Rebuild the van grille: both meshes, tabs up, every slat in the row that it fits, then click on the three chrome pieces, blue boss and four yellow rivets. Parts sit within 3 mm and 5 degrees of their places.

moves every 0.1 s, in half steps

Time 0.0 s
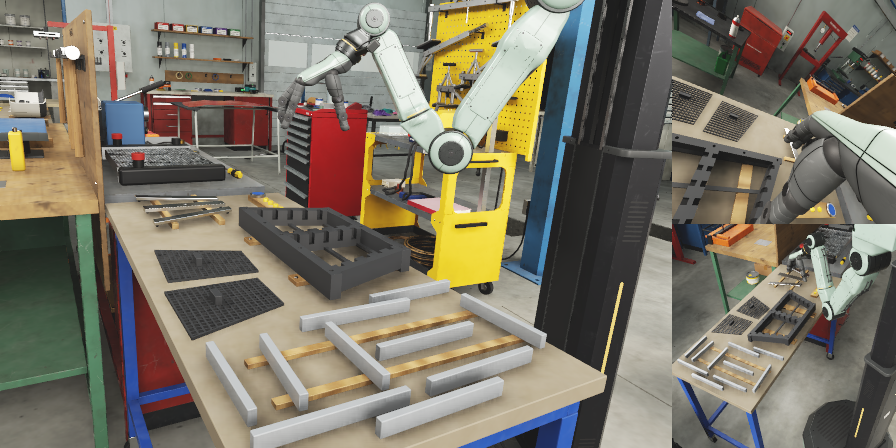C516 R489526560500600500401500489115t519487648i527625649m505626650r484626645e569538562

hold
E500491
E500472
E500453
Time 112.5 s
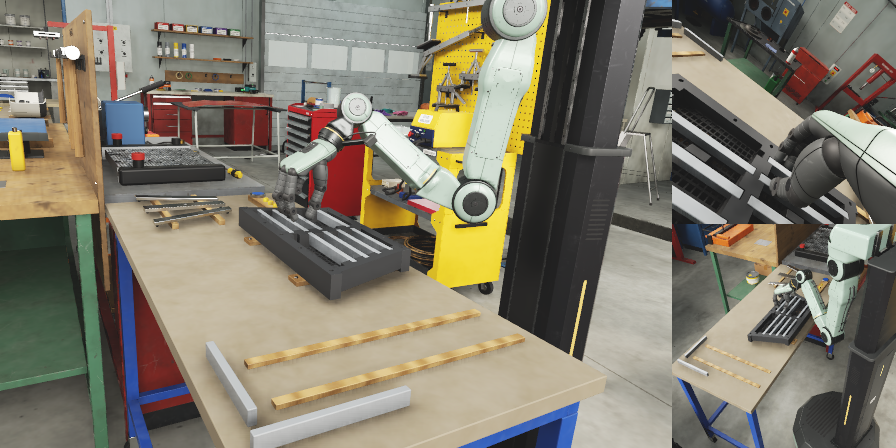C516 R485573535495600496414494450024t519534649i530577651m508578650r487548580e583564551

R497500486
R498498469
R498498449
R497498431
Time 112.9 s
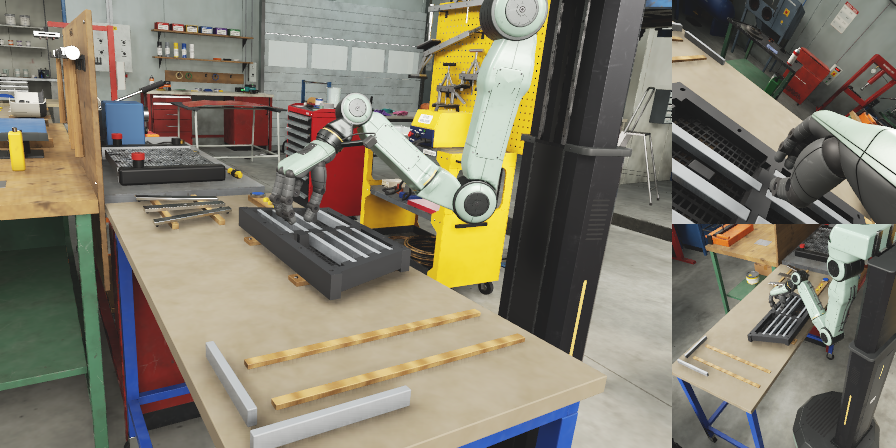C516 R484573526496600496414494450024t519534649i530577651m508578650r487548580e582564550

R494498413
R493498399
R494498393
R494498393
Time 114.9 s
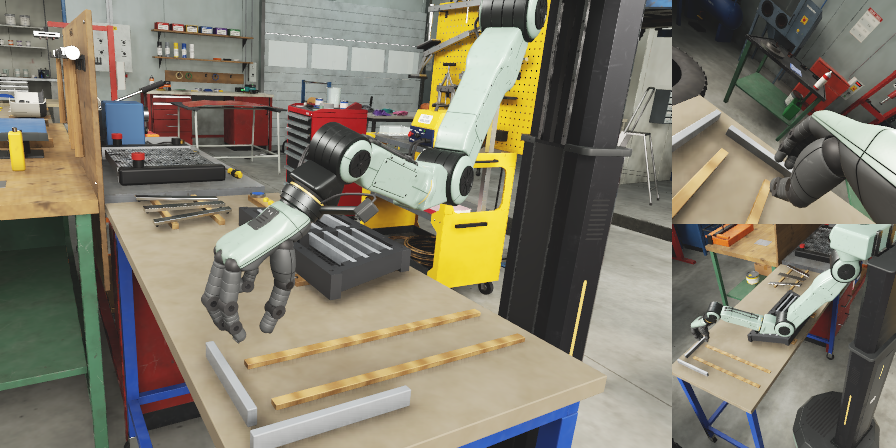C516 R476580410496600498413495451024t519535649i530577651m508578650r487548580e553542500

R492514412
R493510425
R494508447
R496506463500500500500
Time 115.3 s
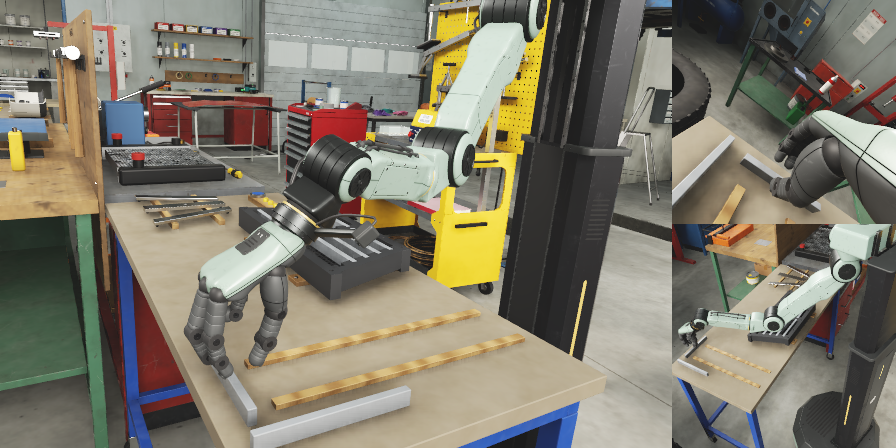C516 R476583394496600498413495451024t519535649i530577651m508578650r487548580e550531487

R496502483
hold
hold
hold
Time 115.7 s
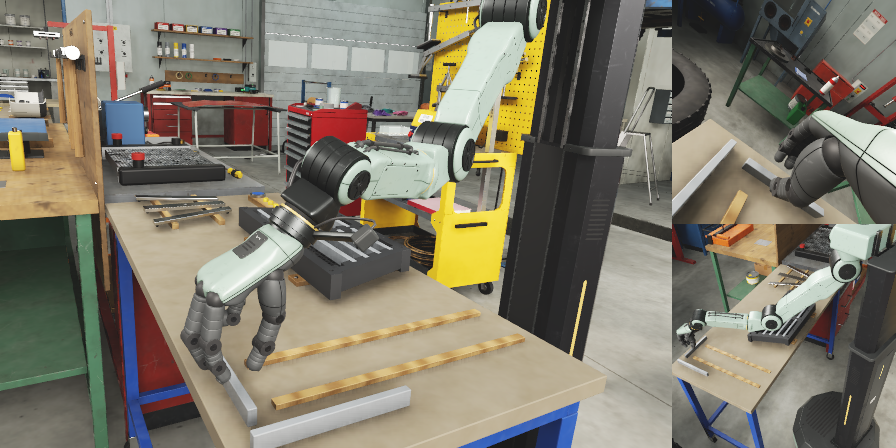C516 R475583393496600498413495451024t519535649i530577651m508578650r487548580e549528485

hold
hold
R500524500t500504500i500495500m500497500
R500544500497500501500t500506500i500493500m500495500
R500538500i500493499m500495500
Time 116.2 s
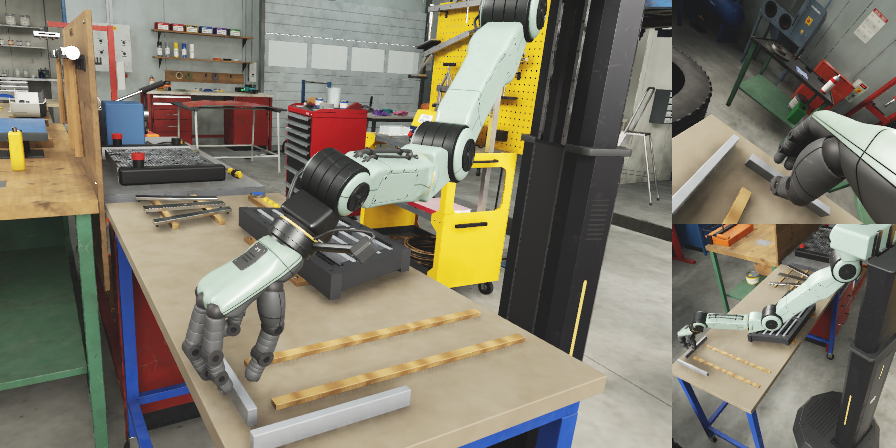C516 R475588393495600497413495451018t519538649i530573651m508575650r487548580e549529485

R500520500t500505500i500493499m500495500
Rt500505500i500494500m500495500
Rt500500499i501500500m500495500
Ri500501500m500495500
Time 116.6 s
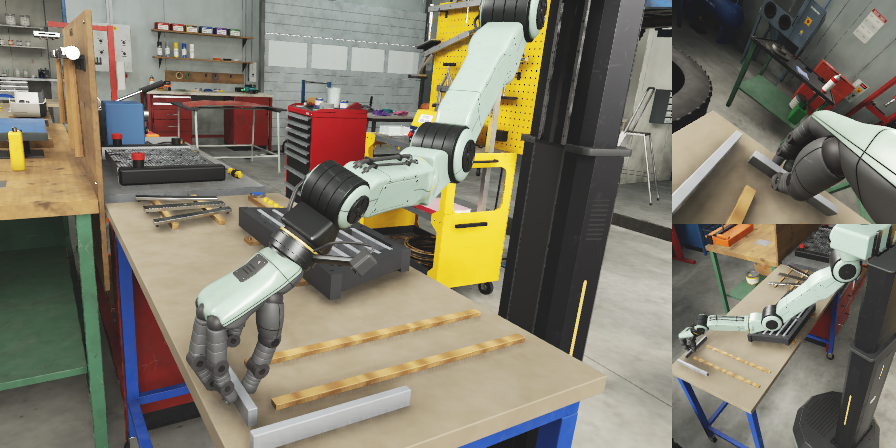C516 R475590393495600497413494451010t519540649i531569651m508569650r487548580e549529486

R500502500t501506499i499495499m500499499
Rt501515497i498491498m500497498r500500498
Rt502521494i498489496m500494496r500500496
R499494502t502522493i498489496m499491496
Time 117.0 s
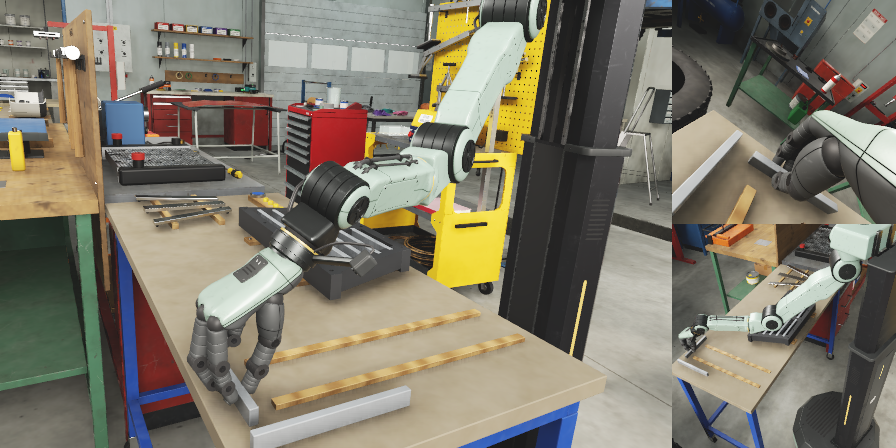C516 R475590393495600497413494451008t519542649i531568651m508569650r487549578e549529486

R499484502r500500496
R500466500t503520493r500500497
R501448503r500500497
R503436519r500501497
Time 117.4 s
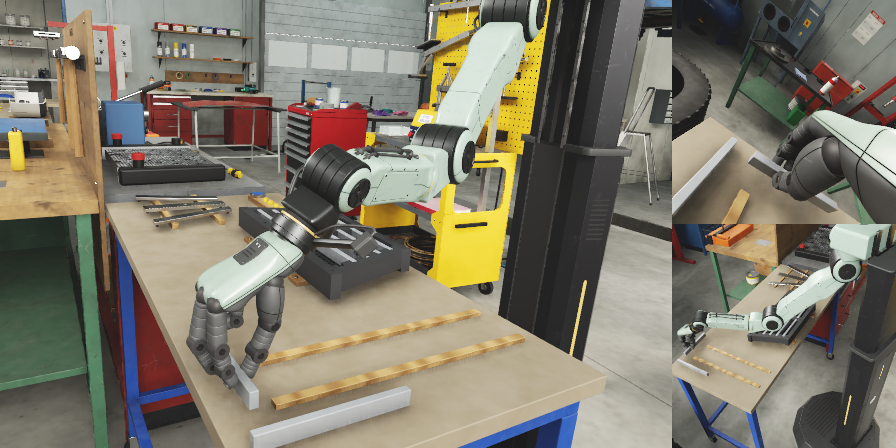C516 R475583393495600496413494451007t519543649i531568651m507569650r487549573e549530486

R505434539
R508454562i498488495r500501497
R512476579
R512488592r500501497
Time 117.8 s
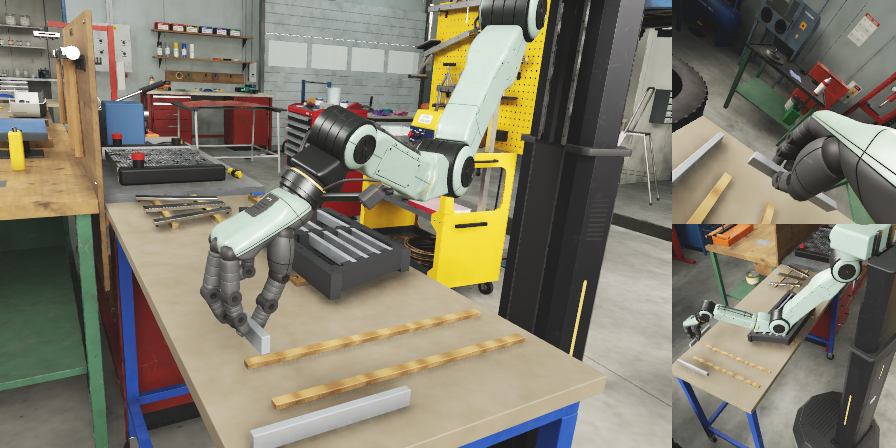C516 R477573406495600496413493451007t519542649i531567650m507569650r487550570e552539495

R514488600
R515490602
R515490602i497489496r500501499
R515490602
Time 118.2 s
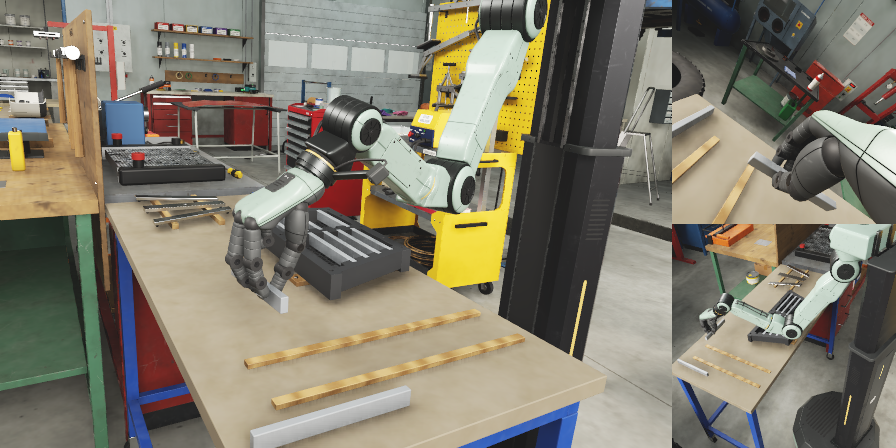C516 R480570428495600496413493451007t519542649i531567650m507569650r487551568e558550510

R513490601
R512490603503502499500
R514492604
R515492602
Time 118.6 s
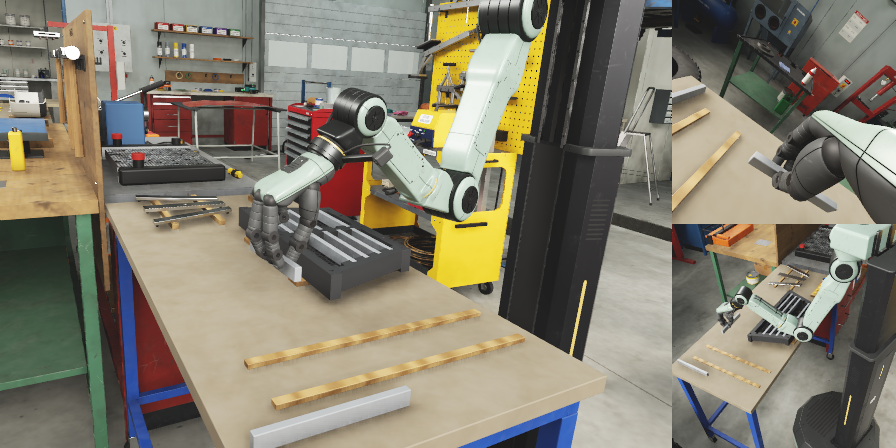C516 R483567451494600496413493451007t519542649i531567650m507569650r487551567e564557523

R513492601
R512492603
R514492604
R515494602
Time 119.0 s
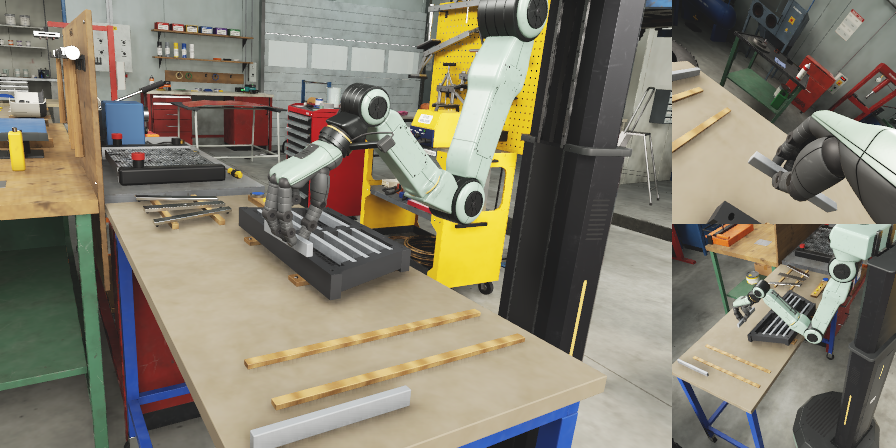C516 R487565473495600496413493451007t519542649i531567650m507569650r487551567e570561535

R513496601
R512500603
R514502604
R514504604
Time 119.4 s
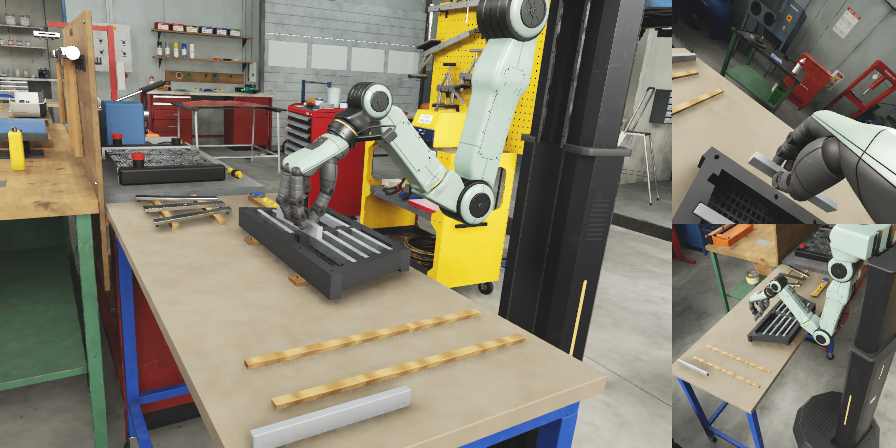C516 R490565496495600496413493451007t519542649i531567650m507569650r487551567e579563544

R514504604
R513504601
R513506601
R513506601
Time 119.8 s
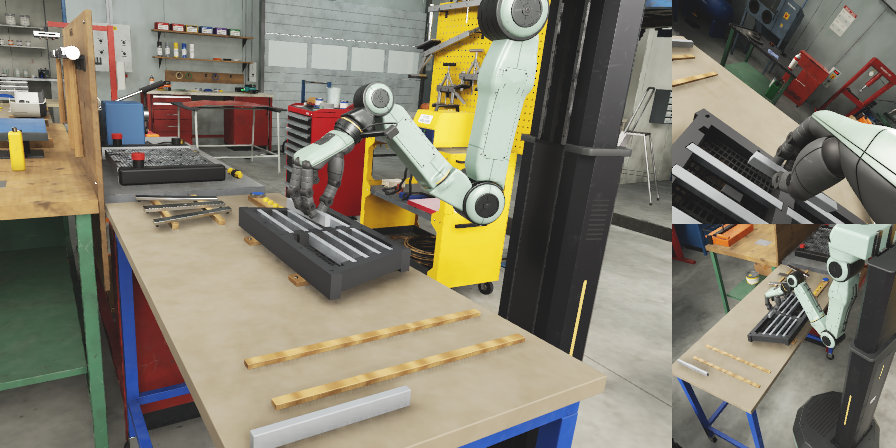C516 R493566519495600496413493451007t519542649i531567650m507569650r487551567e587564549

R514506600
R513506597
R512506599
R509514589
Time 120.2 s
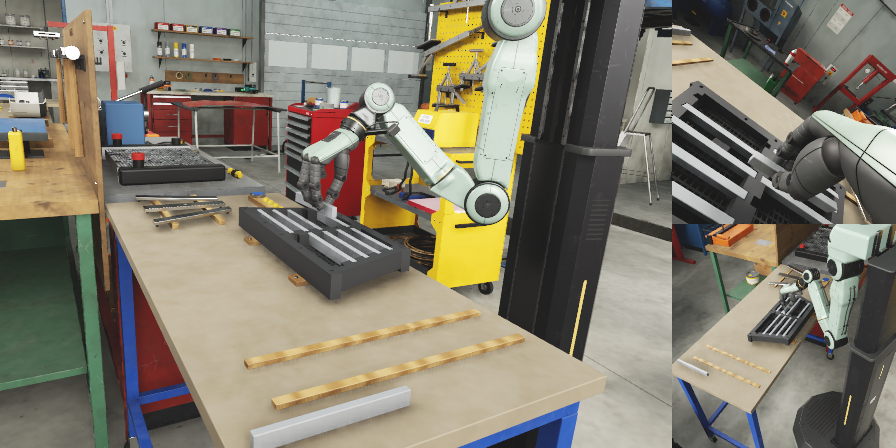C516 R497567541494600496413493451007t519542649i531567650m507569650r487551567e591564550

R508526571
R506534546
R502534520
R500524504
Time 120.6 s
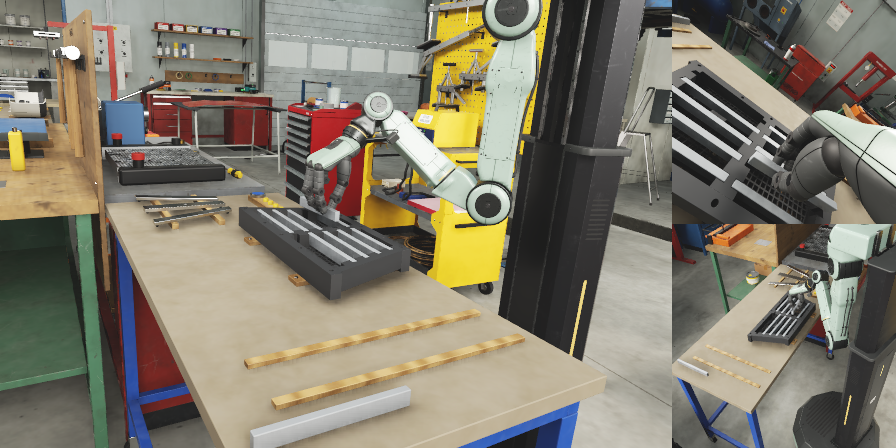C516 R498573551495600496413494451007t519542649i531567650m507569650r487551567e593564549

hold
R500502500
hold
hold
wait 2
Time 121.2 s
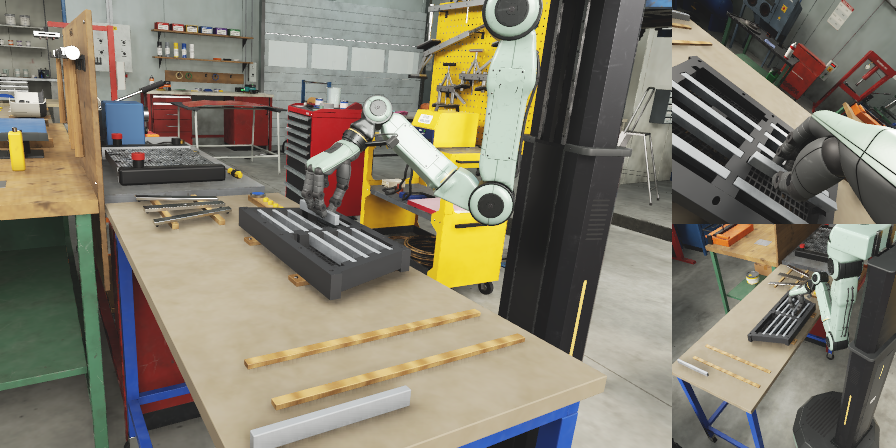C516 R498575552495600497413494451007t519542649i531567650m507569650r487551567e594564549

hold
R498498499499504497500
R498496499493508495500
R498498499493508495500
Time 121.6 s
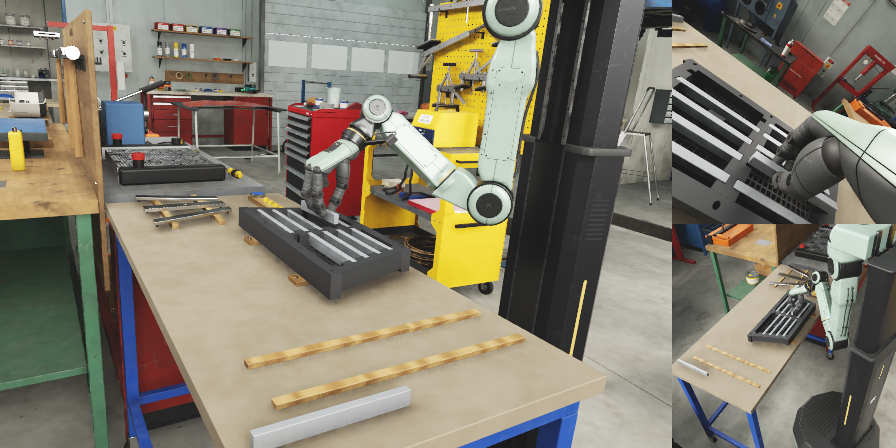C516 R498574551497600494411495455007t519542649i531567650m507569650r487551567e593564549

R498504499
R500506500498502499500
R499504502
R498504504502500501500
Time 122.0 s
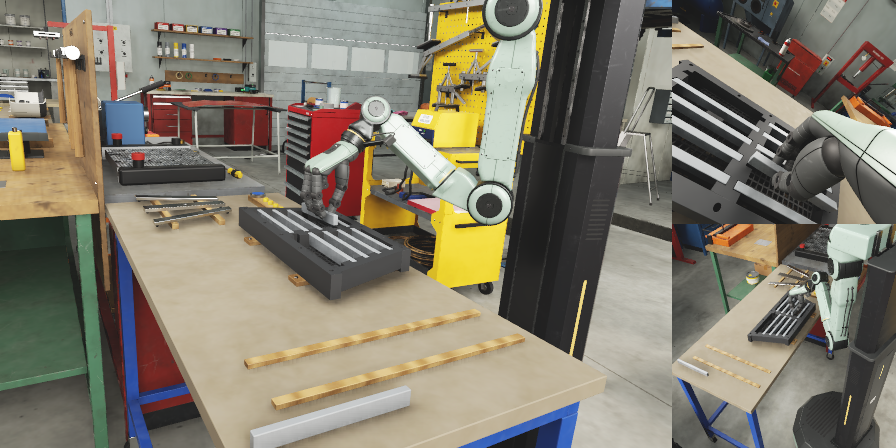C516 R498575551498600493410495456007t519542649i531567650m507569650r487551567e593564549

R499508502506500502500
R501512498507500505500
R502512496507500505500
R502510496506500502500
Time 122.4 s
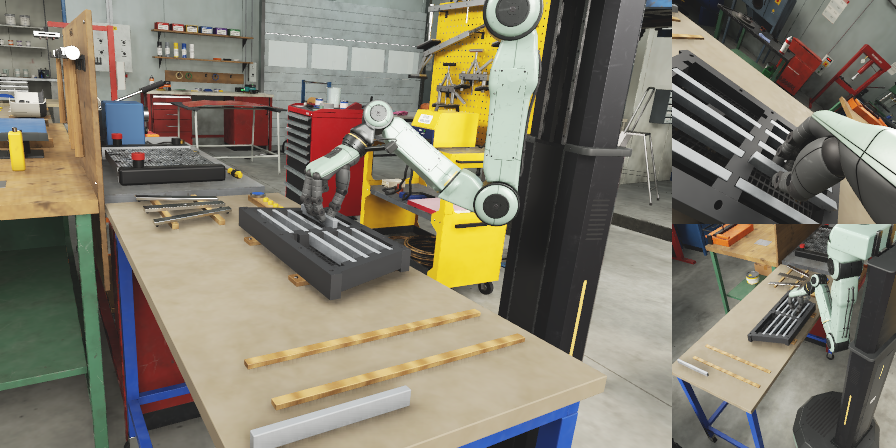C516 R498578551495600498410495456007t519542649i531567650m507569650r487551567e597564548

R501510498
R500512500
R500512500
R502510501t504519493i498488495m500491495
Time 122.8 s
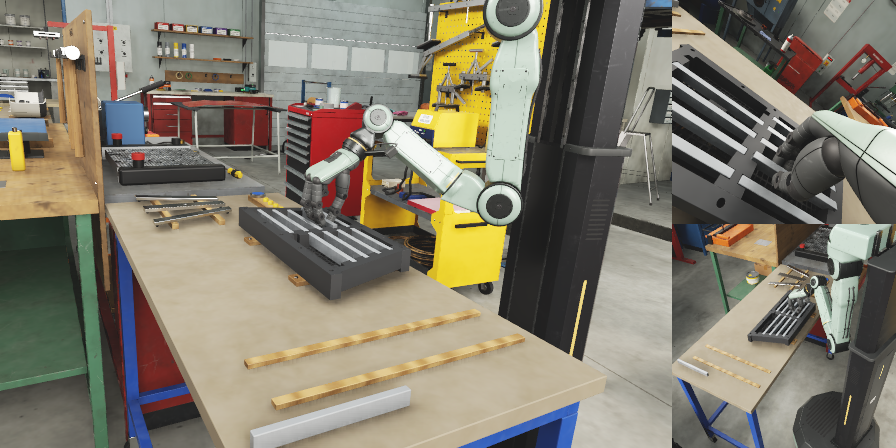C516 R498580551495600499410495456007t519542649i531567650m507569650r487551567e598564548

R502508501
hold
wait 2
R500498500t502510497i498494498m500496498
Rt500501500i499500500m500499500
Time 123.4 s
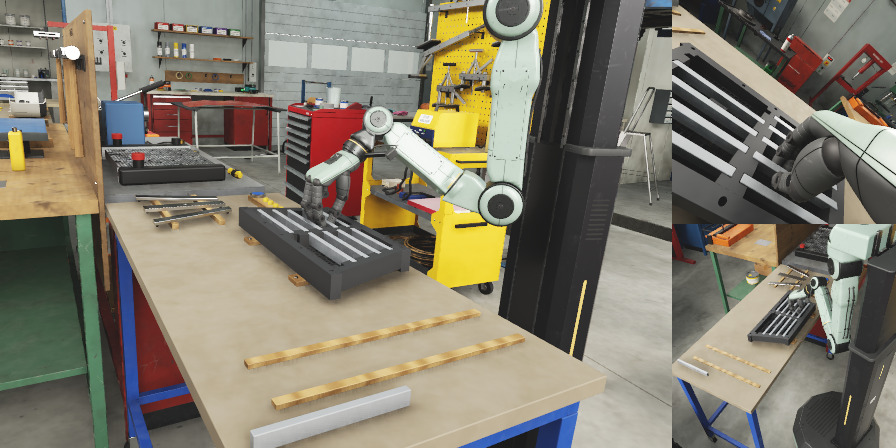C516 R498581551495600499410495456007t519541649i531567650m508569649r487551567e599564548

Rt500499500i500501500m500501500
R500498500
Rt500500499i500501500m500501500
R500496500t500499500i500501500m500501500
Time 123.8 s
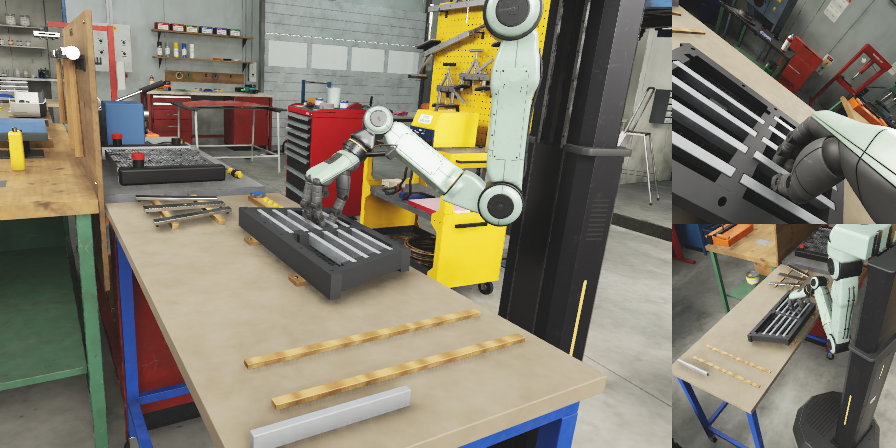C516 R498581551495600499410495456011t519540649i531569650m508570650r487551567e599564548

R500486500t500496500i500505500m500505500r500500501
R499472497t501493500i500509500m500507500r500498506
R499456491500498500500t501495500r500497508
R503446477500494500500t500498500r500497508
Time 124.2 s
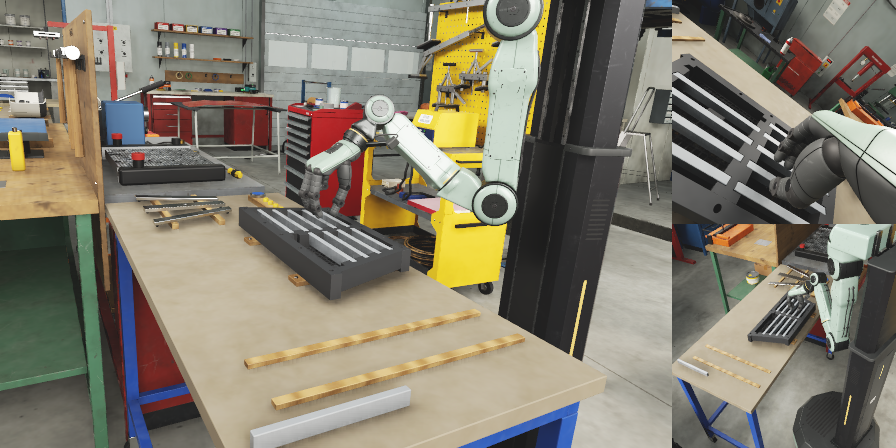C516 R498573550495600499411495455024t520534649i531577650m508577650r487549574e596564549

R507460444500484500500r500499506
R509482413498474499500r500500504
R511492398498470499500
R511496394498468499500
